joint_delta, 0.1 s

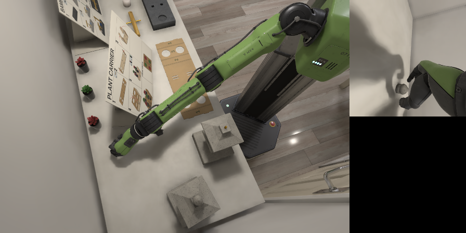R joints 44 34 42 -39 -30, 648 -610 33, 2 -71 -71, 100 2 0, 31, tips 15 15 124, 15 78 125, 6 43 75, -10 40 67. Torso joints 697. Base. Camera 770 -312 931, -35 -13 -93, -41 91 3

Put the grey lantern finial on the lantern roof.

R504496472525495501t500500500i500500500m499500500r500500500 B500500500
